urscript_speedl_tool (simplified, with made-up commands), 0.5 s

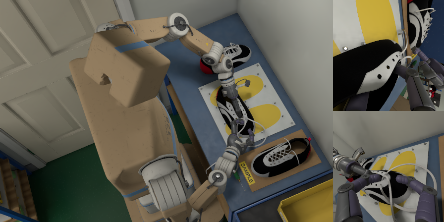R 138 1585 641, 44 31 84, 60 60 -53, 32, tips 0 -25 131, 0 23 131. L 114 1623 705, 27 68 -68, 10 -72 -69, 0, tips 0 6 147, 0 -8 148. Base. Camera 1660, -11 90 41, 99 12 0

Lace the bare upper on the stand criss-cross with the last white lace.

right: speedl(in_tool([-0.002, 0.001, -0.005, 0.01, -0.03, -0.08]), a=5)
right: rq_move(186)
right: set_thumb([0.000, -0.001, -0.002])
right: set_index([0.000, 0.000, 0.000])
left: speedl(in_tool([0.000, 0.000, 0.000, 0.00, 0.00, 0.00]), a=5)
left: rq_move(255)
left: set_thumb([0.000, 0.000, 0.000])
left: set_index([0.000, 0.000, 0.000])
set_base([0.000, 0.000, 0.000])
